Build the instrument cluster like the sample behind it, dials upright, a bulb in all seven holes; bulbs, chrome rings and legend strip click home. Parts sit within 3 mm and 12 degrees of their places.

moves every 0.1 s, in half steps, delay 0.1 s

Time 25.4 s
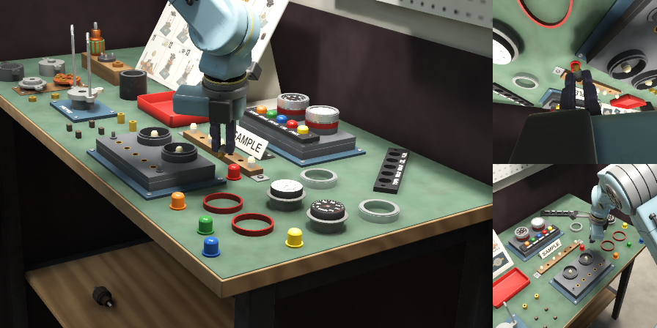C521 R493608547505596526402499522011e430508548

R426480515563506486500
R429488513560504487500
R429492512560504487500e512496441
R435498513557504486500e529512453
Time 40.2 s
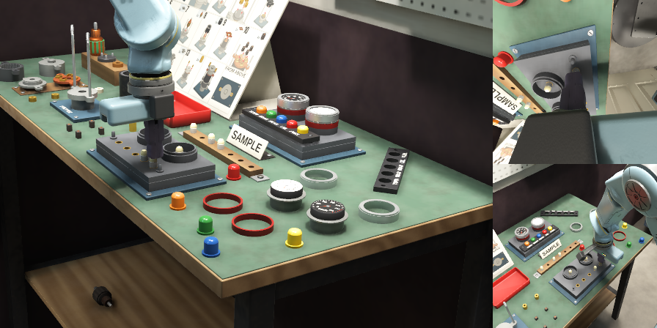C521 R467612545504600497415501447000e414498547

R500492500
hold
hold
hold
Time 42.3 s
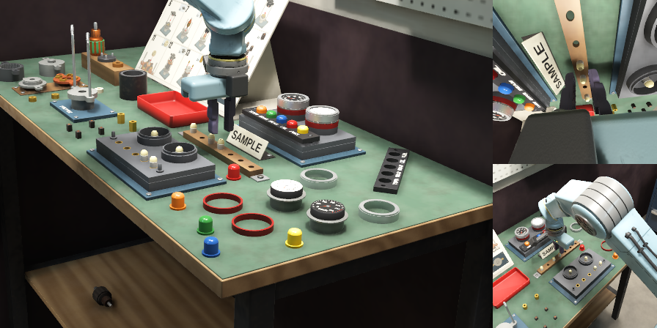C521 R494613582499600500415500447019e428518565

R498508499
R498518499
R500530500
R500534500
R500526500
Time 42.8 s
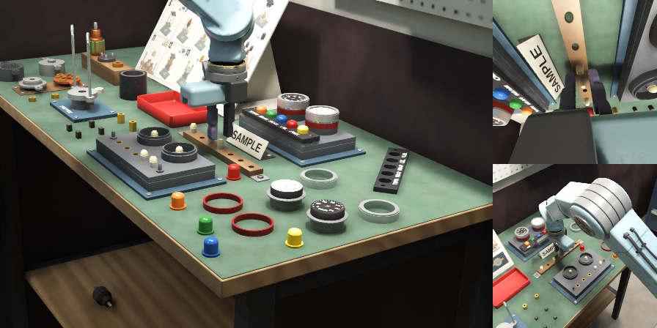C521 R493615582500600500415500447019e429519566

R498514499500500500481
hold
R498502499
R498500499
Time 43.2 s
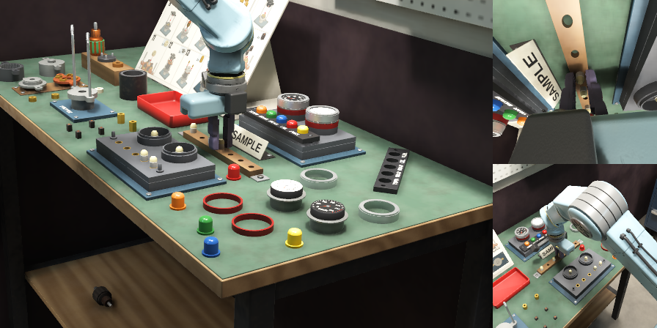C521 R493620582499600500415500447013e430521567

hold
hold
hold
hold
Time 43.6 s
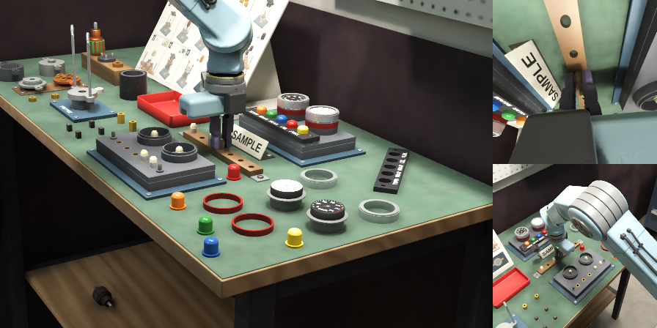C521 R493620582500600500415500447011e429521567

R500484500
R499468497
R483460488
R463462476
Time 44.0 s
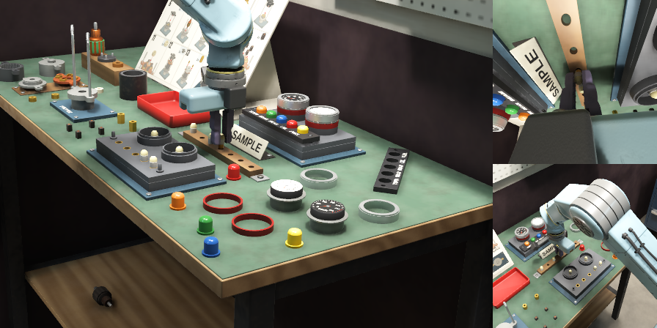C521 R493617581500600500415500447011e428519566

R439466462
R422470448
R411476443
R411484443
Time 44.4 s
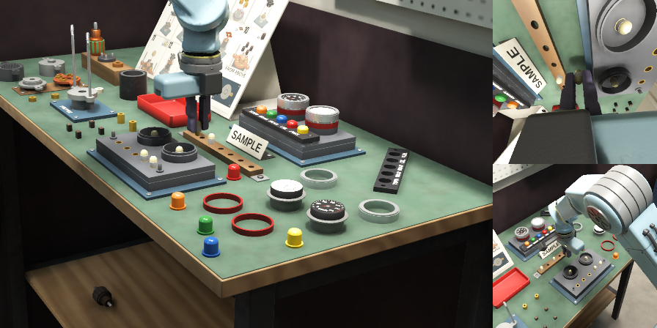C521 R481609574500600501415500447011e419507560

R414496446
R423508451
R447520467
R474522483
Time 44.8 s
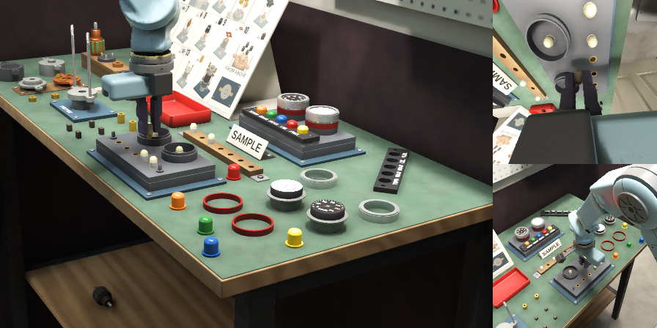C521 R462608562500600500415500447011e408497552

R492516493
R499506497
hold
hold
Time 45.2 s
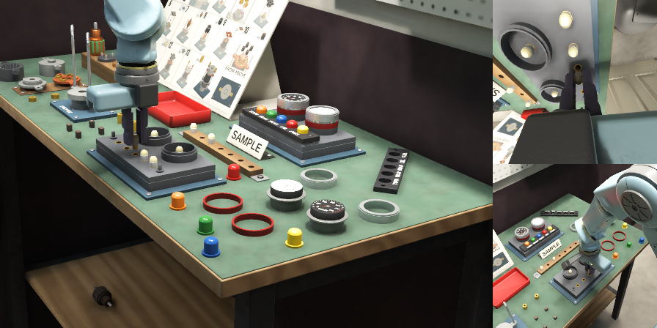C521 R459611560500600500415500447011e409497552

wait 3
R500502500
R500504500
R500508500
R499512502
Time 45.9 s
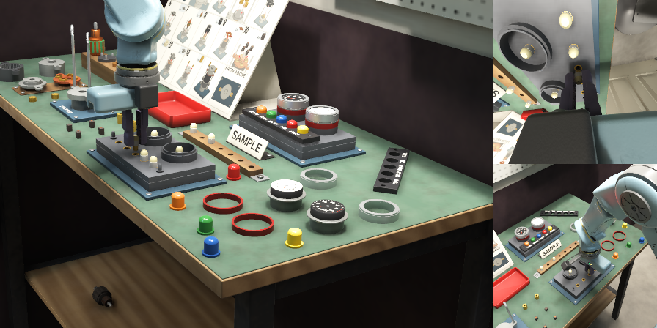C521 R459612560500600500415500447011e409497552

R499516502
R498516499
R498518499
R500518500
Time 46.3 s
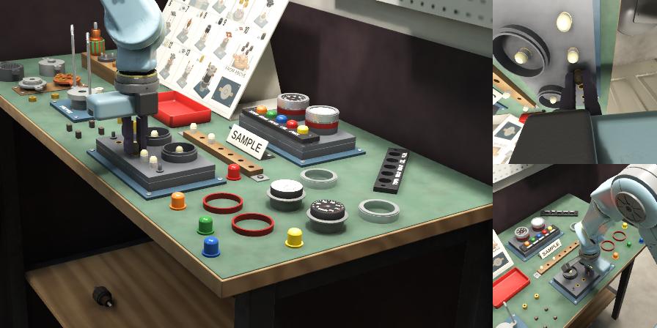C521 R459615560500600500415500447011e411499553

R498520499
R497524501
R497526501
hold
R497518501
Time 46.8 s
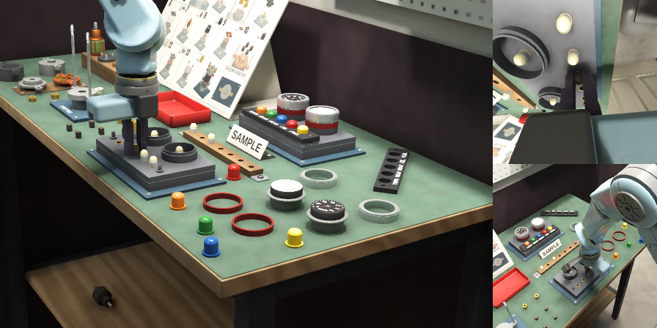C521 R459616560500600500415500447011e411499554

R497510501
R499504502
R499498502
hold
hold
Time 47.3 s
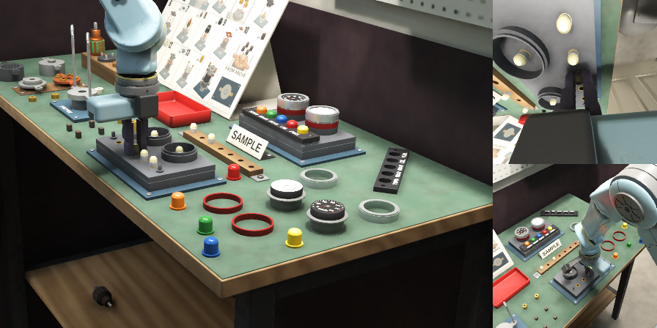C521 R459616560500600500415500447011e411499553

R500500500
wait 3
R500500500500500500510
R500500500500500500505
hold
hold
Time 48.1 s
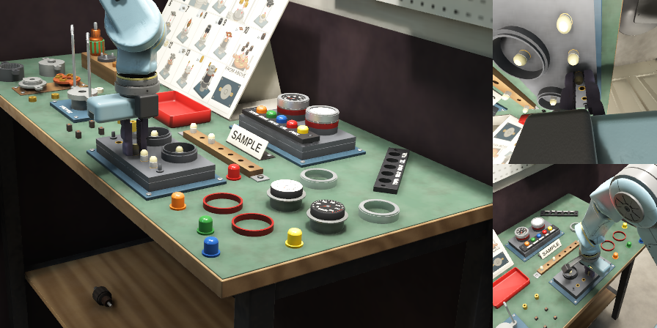C521 R459616560500600500415500447016e411499553

hold
R499496502
R501490503
R501478503
R502468501500500500503
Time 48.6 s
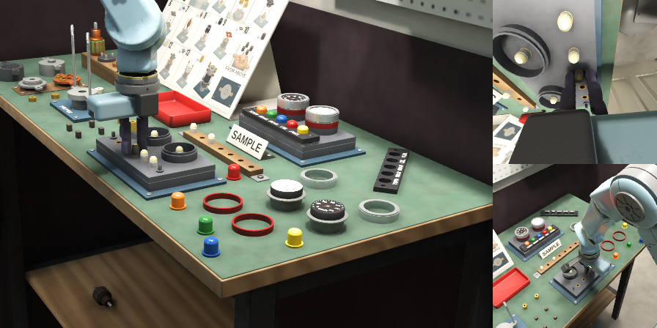C521 R459615560500600500415500447016e411499553

R514466515
R534470533
R555482553
R568492565
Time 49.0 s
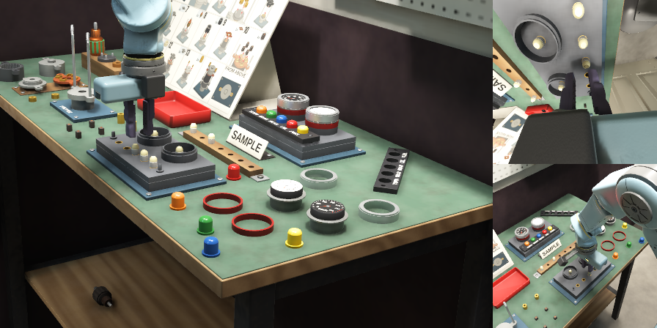C521 R463608564500600500415500447019e408498553

R576502572
R576506572
R573514569
R568522565
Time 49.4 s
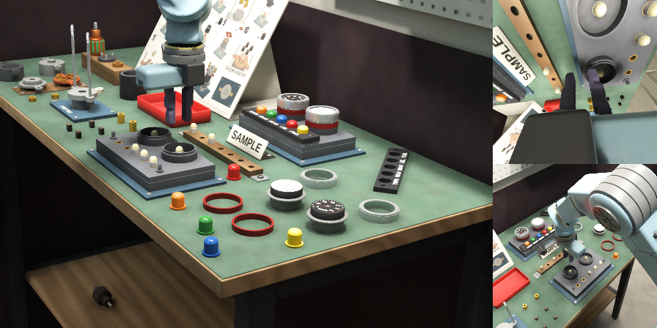C521 R478607578499600500415499447019e416507562

R548526546
R526524525
R510514509503502499500
R503506503
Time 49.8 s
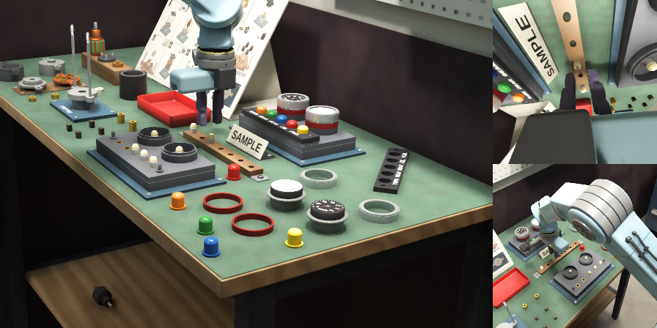C521 R489612588499600500415499447019e424517568

hold
hold
hold
R500508500
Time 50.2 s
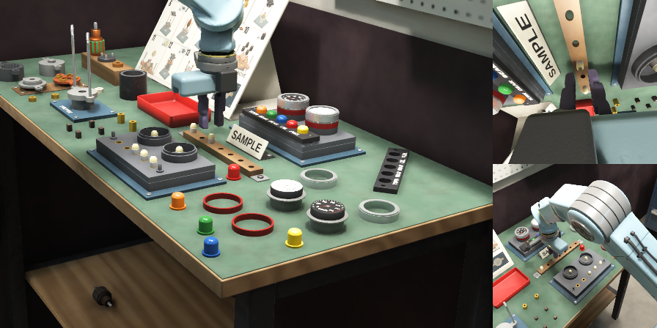C521 R489613589500600501415500447019e424518568

R501518498
R501530498
R500534500
R498526499
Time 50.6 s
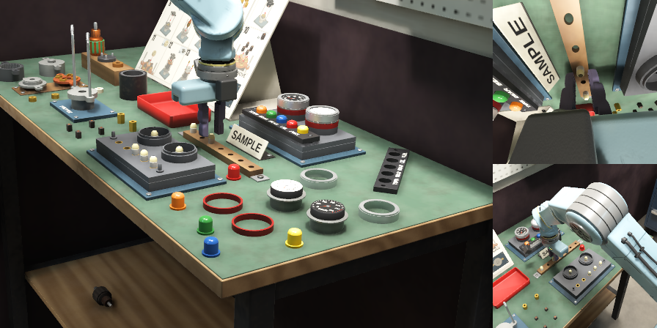C521 R489617588500600501415500447019e425519569

R498512499500500500481
R498504499
R498502499
hold
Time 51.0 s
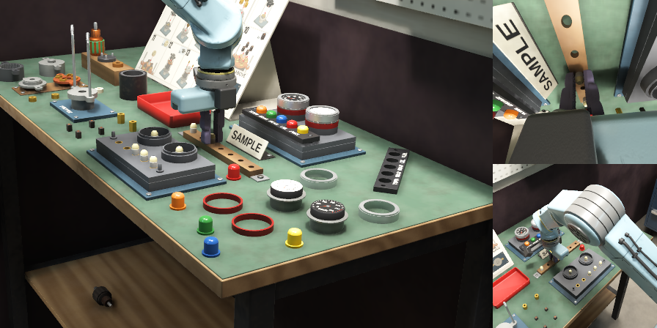C521 R489620588500600501415500448013e426521570

hold
hold
hold
R500482500
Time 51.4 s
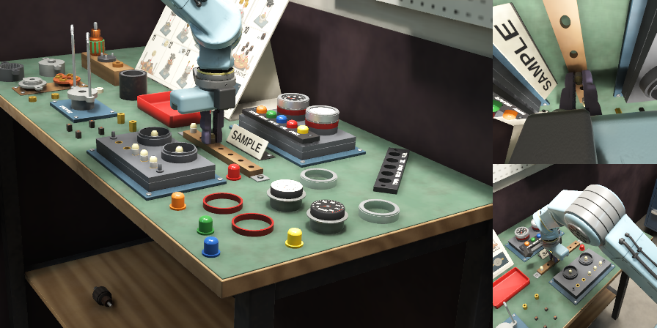C521 R489620588500600501415500448011e426521570

R498466499
R491456495
R481456488
R458456472
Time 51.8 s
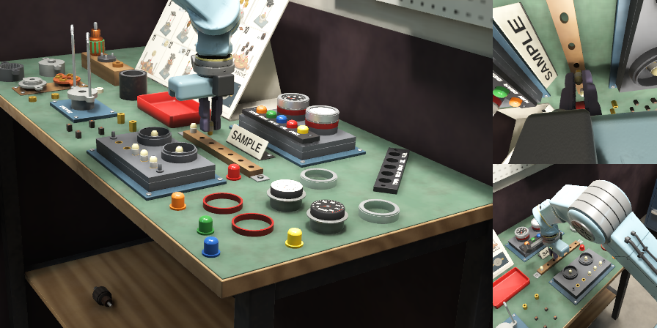C521 R487613588500600501415500447011e424517568

R439458460
R427466452
R423478451
R421490450
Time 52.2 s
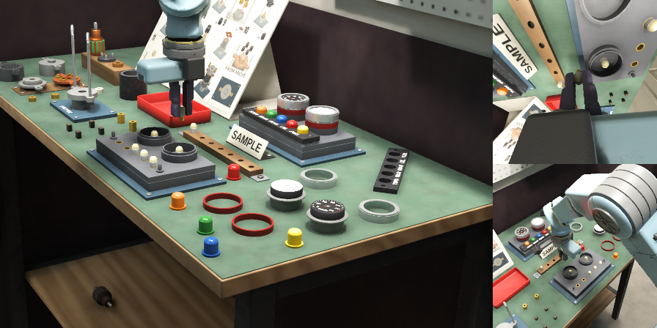C521 R474605579500600501415501447011e414505562

R419500450
R428516457
R442530463
R465532477
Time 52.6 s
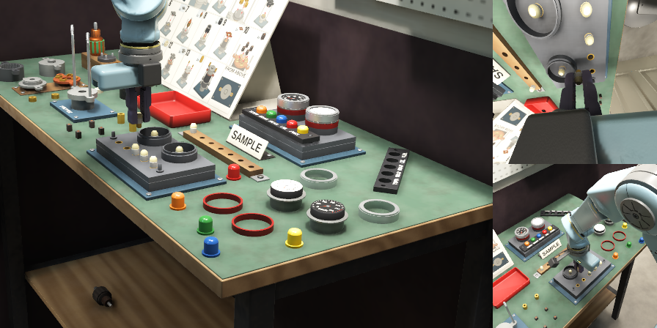C521 R459606570500600501415500448011e404497554

R487526490
R496516499
hold
hold
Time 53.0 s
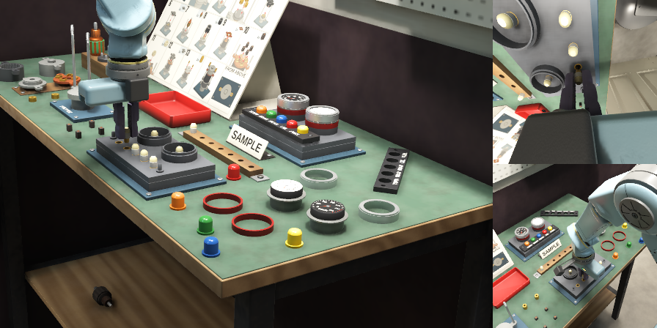C521 R455611567500600501415500448011e405497554

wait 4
R502502501
R502504501
R500510500
R500514500
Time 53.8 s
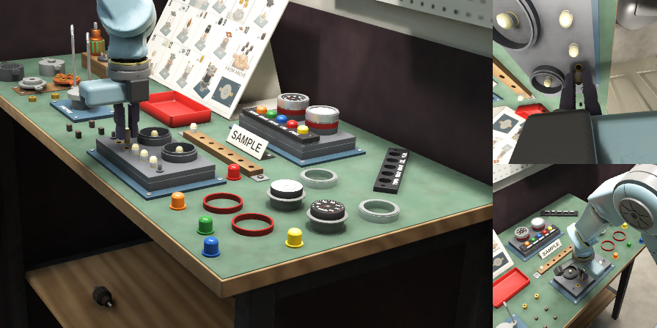C521 R455612567500600501415500448011e405497555

R500516500
R500516500
R500516500
R500518500
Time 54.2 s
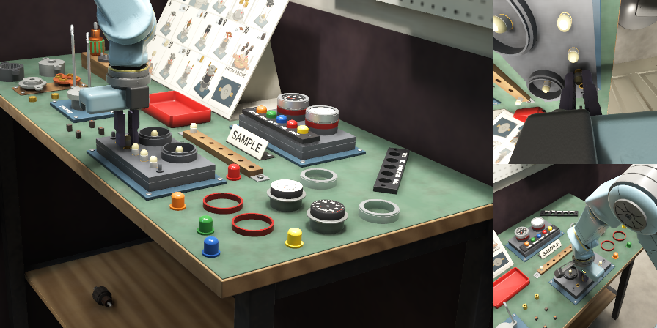C521 R455615567500600501415500448011e407499556

R500520500
R500524500
hold
hold
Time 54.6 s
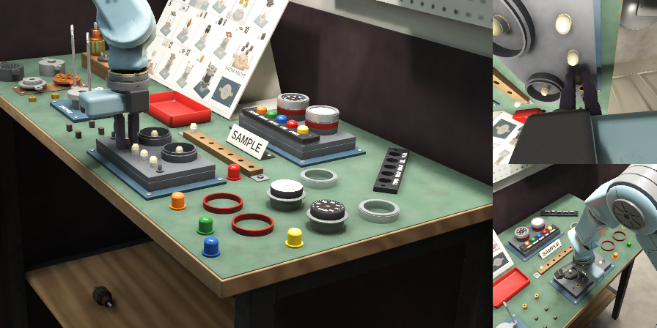C521 R455616567500600501415500448011e408499556

R499518502
R499510502
R499504502
R501498503
hold
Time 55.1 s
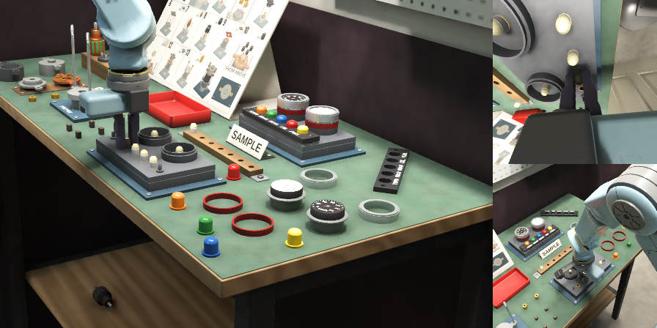C521 R455616567500600500415500448011e408499556

R501496503
hold
hold
R500500500
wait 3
R500500500500500500510
